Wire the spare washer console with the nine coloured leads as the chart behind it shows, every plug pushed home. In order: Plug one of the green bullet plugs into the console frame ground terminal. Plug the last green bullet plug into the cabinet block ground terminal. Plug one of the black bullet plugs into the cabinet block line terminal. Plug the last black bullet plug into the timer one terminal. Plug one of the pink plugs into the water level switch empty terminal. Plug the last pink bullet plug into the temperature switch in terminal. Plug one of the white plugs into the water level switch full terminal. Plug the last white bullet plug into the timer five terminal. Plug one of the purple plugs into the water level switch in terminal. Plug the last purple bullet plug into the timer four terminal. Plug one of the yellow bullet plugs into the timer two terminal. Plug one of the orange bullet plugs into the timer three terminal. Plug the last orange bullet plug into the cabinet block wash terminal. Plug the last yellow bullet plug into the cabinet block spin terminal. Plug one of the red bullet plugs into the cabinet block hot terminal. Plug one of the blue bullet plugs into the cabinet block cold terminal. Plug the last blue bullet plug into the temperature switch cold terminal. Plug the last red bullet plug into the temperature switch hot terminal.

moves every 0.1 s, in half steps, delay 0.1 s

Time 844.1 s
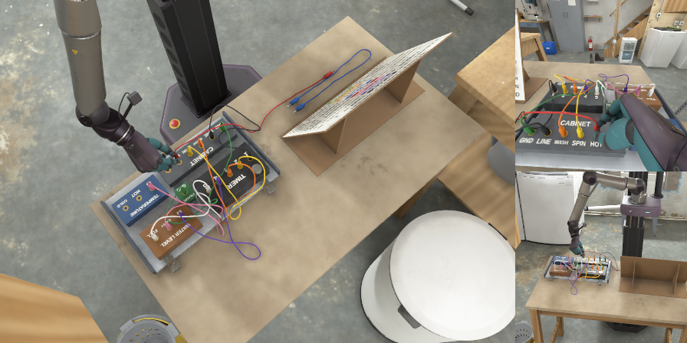C567 R430770377550583524542500409000t513536625i516558627m507544566r490542559l478541553e409647414

R500498503502500501500
R500500503503500502500
R500502503505498503500
R500504503
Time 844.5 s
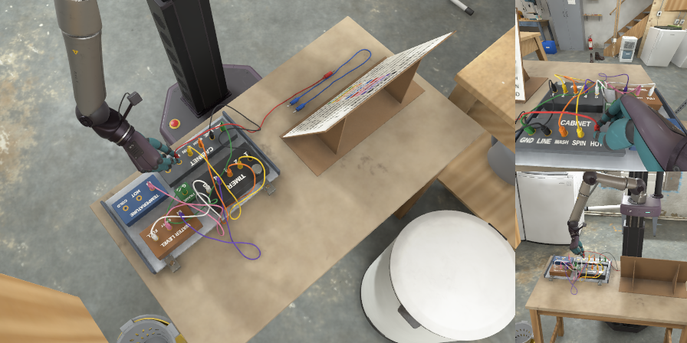C567 R430770377550583525542501409000t513536625i516558627m507544567r490541560l479540555e409647414

hold
R499504502
hold
hold
